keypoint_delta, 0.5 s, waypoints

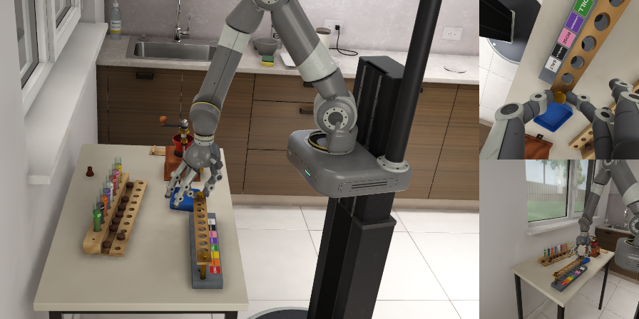R -41 944 1606, 0 100 0, -86 -1 -51, 19, tips 0 -22 176, 30 97 176, 0 20 178, -30 95 176. Base. Camera 1059, 4 45 89, 100 -9 0

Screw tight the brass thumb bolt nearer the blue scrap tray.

R499500501488500469512500531t500511496i500500500m500482493r500500500 B500500500
